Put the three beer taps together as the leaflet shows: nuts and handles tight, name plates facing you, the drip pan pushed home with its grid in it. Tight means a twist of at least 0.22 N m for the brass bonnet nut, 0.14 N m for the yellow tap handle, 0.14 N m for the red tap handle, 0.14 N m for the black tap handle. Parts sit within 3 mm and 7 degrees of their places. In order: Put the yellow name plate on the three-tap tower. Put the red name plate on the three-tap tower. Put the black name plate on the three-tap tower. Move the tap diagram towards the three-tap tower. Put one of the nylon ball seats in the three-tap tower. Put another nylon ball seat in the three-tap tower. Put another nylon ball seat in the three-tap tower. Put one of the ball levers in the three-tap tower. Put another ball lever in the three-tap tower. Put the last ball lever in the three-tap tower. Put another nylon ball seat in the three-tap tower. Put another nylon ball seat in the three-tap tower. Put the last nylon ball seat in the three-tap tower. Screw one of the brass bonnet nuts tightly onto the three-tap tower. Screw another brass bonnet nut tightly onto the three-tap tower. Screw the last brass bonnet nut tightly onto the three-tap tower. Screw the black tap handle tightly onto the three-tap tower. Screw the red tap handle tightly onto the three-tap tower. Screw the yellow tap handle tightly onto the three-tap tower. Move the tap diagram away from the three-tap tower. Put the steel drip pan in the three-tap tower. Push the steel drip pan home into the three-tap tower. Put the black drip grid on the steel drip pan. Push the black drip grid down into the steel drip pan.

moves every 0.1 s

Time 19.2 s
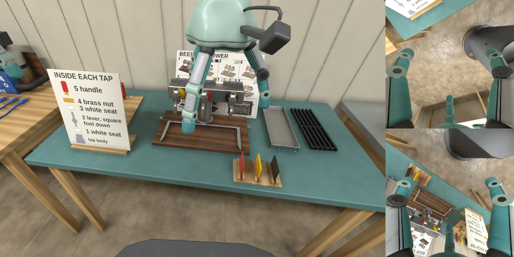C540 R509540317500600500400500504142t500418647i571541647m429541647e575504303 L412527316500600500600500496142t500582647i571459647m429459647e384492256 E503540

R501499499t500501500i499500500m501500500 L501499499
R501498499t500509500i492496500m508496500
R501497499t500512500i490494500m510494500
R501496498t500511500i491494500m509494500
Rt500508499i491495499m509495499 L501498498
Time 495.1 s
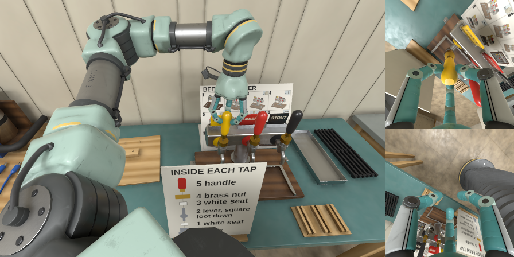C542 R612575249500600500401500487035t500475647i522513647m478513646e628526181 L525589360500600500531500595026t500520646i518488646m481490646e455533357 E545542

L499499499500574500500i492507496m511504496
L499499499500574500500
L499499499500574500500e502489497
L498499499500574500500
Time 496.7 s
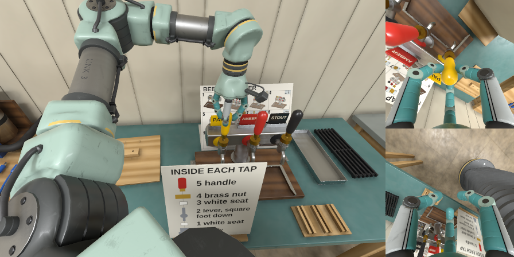C542 R612575249500600500401500487035t500475647i522513647m478513646e628526181 L525588359500600500463500407026t500521646i519489646m482490646e455524355 E545542

L499499499500552500500
hold
Lt500494497i493506496m509502496
Lt500495498i495505497m507502497
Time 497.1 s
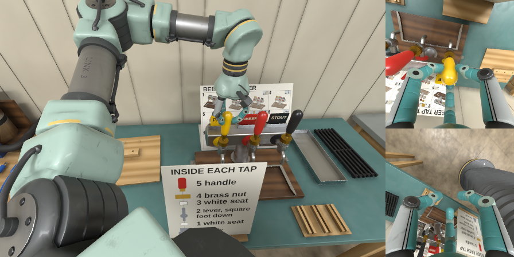C542 R612575249500600500401500487035t500475647i522513647m478513646e628526181 L525589359500600500426500433026t500521646i519489646m482490646e455523355 E545542

hold
Li494505497m507502498
L500499499500502500500t500497499i497503499m503501499
L500499499500505500500t500500499i499500500m500501500
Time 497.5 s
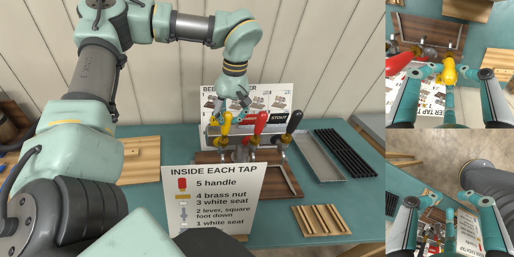C542 R612575249500600500401500487035t500475647i522513647m478513646e628526181 L525588359500600500425500434027t500521646i520489646m482489647e455523355 E545542

L500499499500494500500t500502500i501499500m499499500e503498500
L499499499500472500500t500503500i502499500m498498500
L499499499500450500500t500503500i503499500m498498500
L499499499500436500500
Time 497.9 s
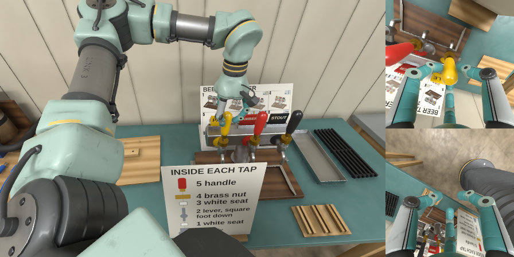C542 R612575249500600500401500487035t500475647i522513647m478513646e628526181 L525589359500600500448499415033t500524646i522488646m480488647e455523355 E545542

L499499499500430500500i501499500m498499500
L499498499501429500500t500501500m498499500
L499498499501428500500i500499500
L499498499501428500500
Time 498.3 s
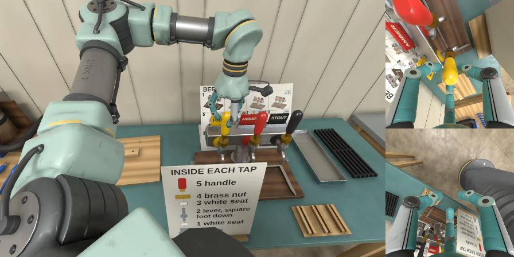C542 R612575249500600500401500487035t500475647i522513647m478513646e628526181 L525589359500600500513500401035t500526646i522487646m478487647e455525355 E545542

L499499499500428500500t500501500i501500500
L499499499500428500500e502503501
L499499499500428500500
L499499499500428500500
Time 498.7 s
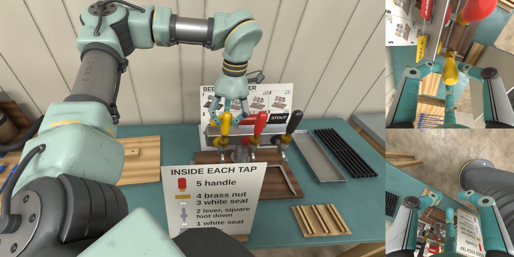C542 R612575249500600500401500487035t500475647i522513647m478513646e628526181 L525589359500600500585500447036t500526646i523487646m477487647e455527356 E545542

L500498499500429500500
L499499499500429500500
L499499499501429500500
L499499499501428500500
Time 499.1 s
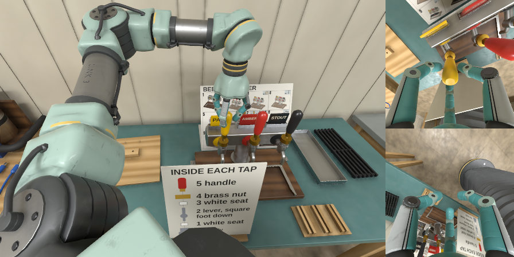C542 R612575249500600500401500487035t500475647i522513647m478513646e628526181 L525589359500600500598500521037t500526646i523487646m477487647e455529356 E545542

L499499499500428500500
L500498499500428500500
L499499499500428500500
L499499499500428500500
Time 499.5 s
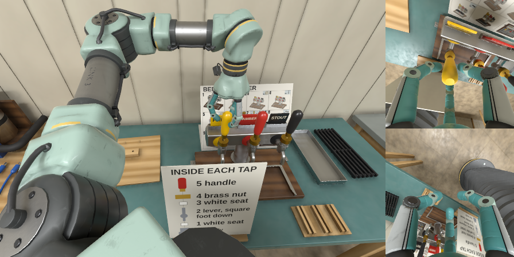C542 R612575249500600500401500487035t500475647i522513647m478513646e628526181 L525589359500600500554500584037t500526646i523487646m477487647e455531357 E545542

L499499499500428500500
L499499499500428500500
L499499499500428500500
L500499499500428500500
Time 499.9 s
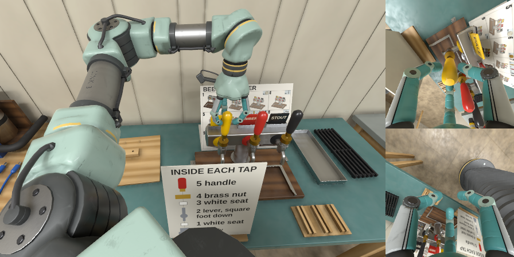C542 R612575249500600500401500487035t500475647i522513647m478513646e628526181 L525589359500600500479500598037t500526646i523487646m477487647e455534358 E545542

L500499499500428500500
L500499499500429500500e504507502
L499498499500429500500t500496500i496502500m505503500
L499498499500429500500
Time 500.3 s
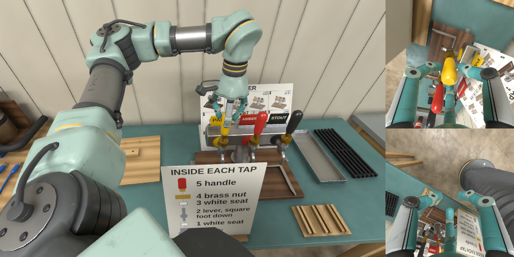C542 R612575249500600500401500487035t500475647i522513647m478513646e628526181 L525589359500600500417500555033t500525646i522488646m479488647e455537358 E545542

L499499499500428500500
L499499499500428500500t500496500i496502500m505503499
L499499499500452500500t500496500i496502500m500501499
L499499499500495500500t500499500i499500499m502502499
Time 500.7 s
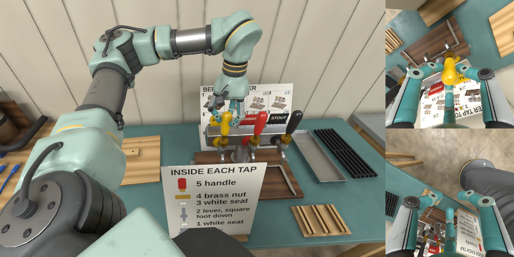C542 R612575249500600500401500487035t500475647i522513647m478513646e628526181 L525589359500600500400500491028t500522647i520489647m481488647e455540359 E545542

L499499499500536500500t500497498i494503497m506505497
L499499499500562500500t500494497i491505495m511507495
L499499499500572500500t500495498i493505497m509504497
L499498499500575500500m509504496
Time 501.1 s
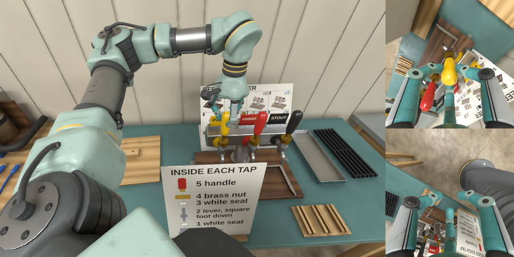C542 R612575249500600500401500487035t500475647i522513647m478513646e628526181 L525589359500600500413500550026t500521646i518489646m482490647e455539358 E545542

L499498499500576500500t500495498i492506497m510504496
L499498499500576500500t500494498i491507496m511504496
L499498499500577500500t500493497m512505495
L499498499500577500500
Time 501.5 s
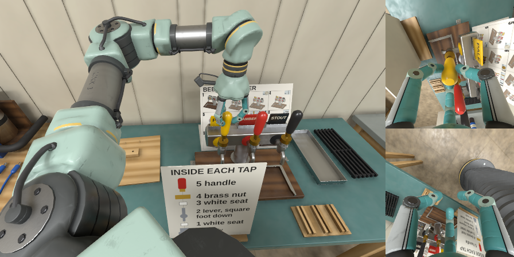C542 R612575249500600500401500487035t500475647i522513647m478513646e628526181 L525589359500600500478500598026t500521646i518489646m482490647e455536358 E545542

L499498499500576500500m512504495e502487497
L499499499500576500500
L499498499500576500500
L499498499500576500500
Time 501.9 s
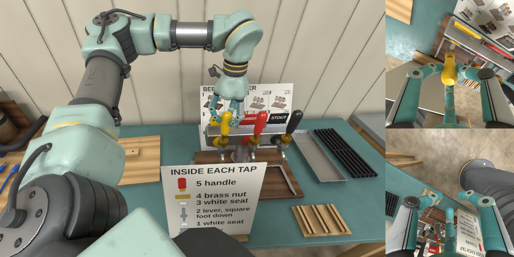C542 R612575249500600500401500487035t500475647i522513647m478513646e628526181 L525589359500600500548500588026t500521646i518489646m482490647e455532357 E545542

L499498499500576499500
L499498499500576499500
L499498499500577499500
L499499499500577500500
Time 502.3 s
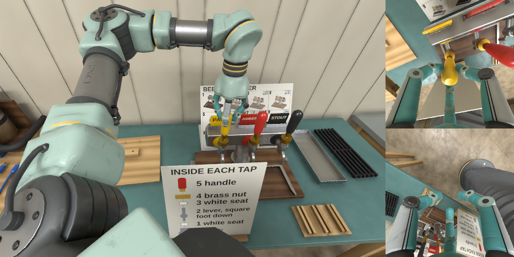C542 R612575249500600500401500487035t500475647i522513647m478513646e628526181 L525589359500600500599500514026t500521646i519489646m482490647e455529356 E545542

L499499499500577500500
L499498499500576500500
L499498499500576500500
L499498499500576500500
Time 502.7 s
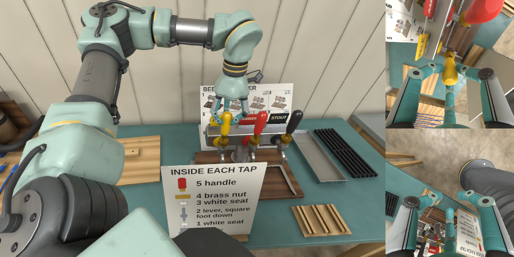C542 R612575249500600500401500487035t500475647i522513647m478513646e628526181 L525589359500600500577500436026t500521646i519489646m482490647e455527356 E545542

L499499499500577499500
L499499499500577499500
L499499499500576500500i491507495m512503495e503492498
L499498499500576500500
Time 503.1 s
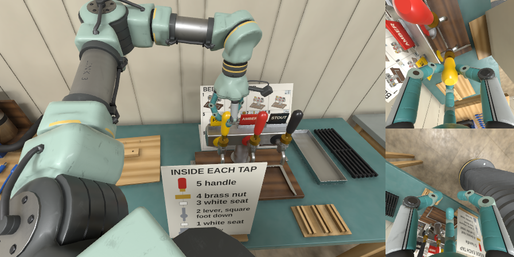C542 R612575249500600500401500487035t500475647i522513647m478513646e628526181 L525589359500600500505500400026t500521646i519490646m483489646e455526355 E545542

L499498499500576500500
L500498499500576500500
L500498499500564500500
L500498499500542500500
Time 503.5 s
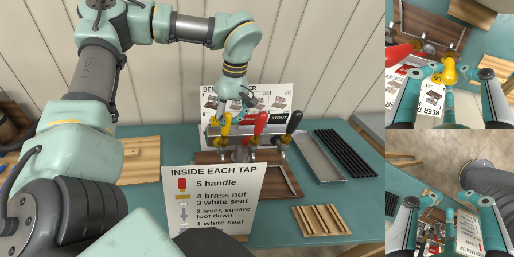C542 R612575249500600500401500487035t500475647i522513647m478513646e628526181 L525589359500600500434500425026t500521646i519490646m483489646e455524354 E545542

L499498499500521500500
Lt500496499i493505497m507503498
hold
Lm507503497
Lt500497499i495503498m506502498
L499499498500503500500t500499499i498501499m502501499
